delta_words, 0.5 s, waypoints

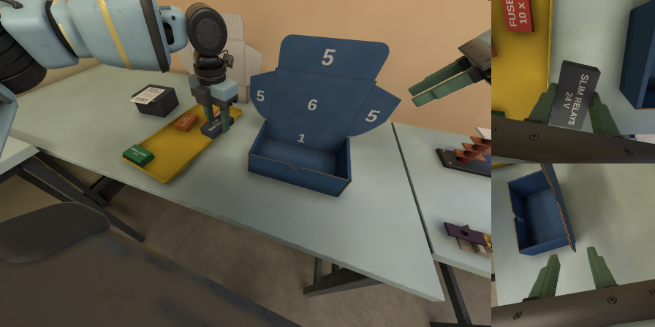R 367 174 344, -52 82 24, 43 1 90, 40. L -76 282 390, -1 100 0, 81 1 -59, 44. Base. Head 22 49. Camera 393, 0 76 65, 100 0 0

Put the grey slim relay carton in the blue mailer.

R right 0 L right 175 up 4 near 42 ccw 10 close 1 E499500
